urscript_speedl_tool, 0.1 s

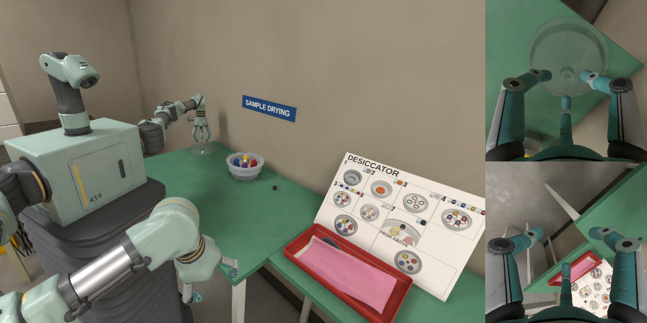R -60 480 379, 18 92 35, 44 -39 81, 80, tips 0 -48 147, 41 24 147, -42 24 147. L -245 538 1424, 0 100 -1, -18 1 98, 52, tips 0 34 147, 29 -17 146, -29 -17 147. Base. Camera 616, 1 44 90, 100 -3 0

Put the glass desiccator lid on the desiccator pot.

speedl(in_tool([0.000, 0.000, 0.000, 0.00, 0.00, 0.00]), a=5) # right
rq_move(111) # right
set_thumb([0.000, 0.000, 0.000]) # right
set_index([0.000, 0.000, 0.000]) # right
set_middle([0.000, 0.000, 0.000]) # right
speedl(in_tool([0.001, 0.001, 0.017, 0.00, 0.00, 0.00]), a=5) # left
rq_move(176) # left
set_thumb([0.000, -0.040, -0.010]) # left
set_index([-0.045, 0.031, -0.015]) # left
set_middle([0.051, 0.030, -0.015]) # left
set_base([0.000, 0.000, 0.00])
